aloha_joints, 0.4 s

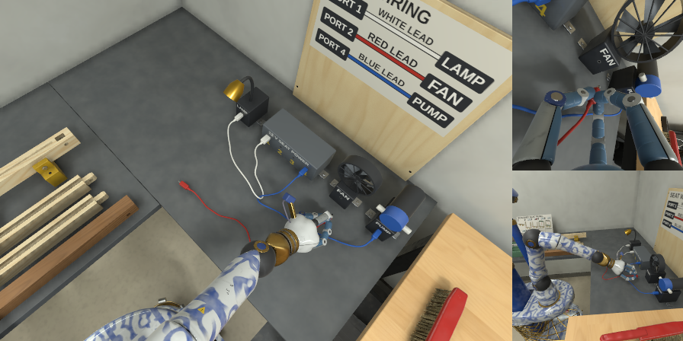R joints 30 11 33 114 -109 15 171, 658 -45 68, 86 -16 -48, 7 -90 43, 3, tips 0 -13 145, 2 1 140, -11 8 145. Torso joints 292. Base. Camera 340 -65 826, 34 29 -90, 71 -70 4
[0.523, 0.194, 0.567, 1.987, -1.903, 0.258, 2.992, 0.02, 0.000, -0.013, 0.145, 0.002, 0.001, 0.140, -0.011, 0.008, 0.145, 0.292, 0.000, 0.000, 0.000]

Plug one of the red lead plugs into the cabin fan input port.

[0.861, 0.300, 0.946, 1.979, -2.091, 0.274, 3.026, 0.09, -0.001, 0.010, 0.130, -0.008, -0.002, 0.134, 0.015, -0.019, 0.117, 0.293, 0.000, 0.000, 0.000]
